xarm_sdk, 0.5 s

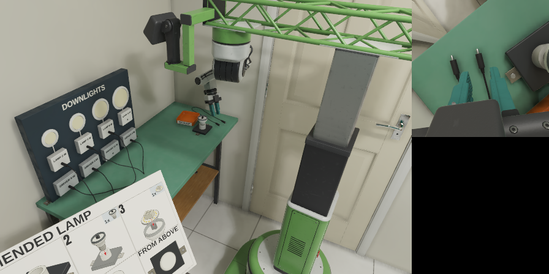R 630 -438 74, -34 13 -93, 36 93 0, 28. Base. Camera -165 960 961, 44 -71 -55, -84 -54 2
arm.set_servo_cartesian([630.2, -438.0, 74.5, -179.9, -21.1, 158.8])
arm.set_gripper_position(251)
base.move(0.0, 0.0, 0.0)

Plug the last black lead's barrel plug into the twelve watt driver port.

arm.set_servo_cartesian([628.9, -438.0, 61.1, -179.9, -21.2, 160.3])
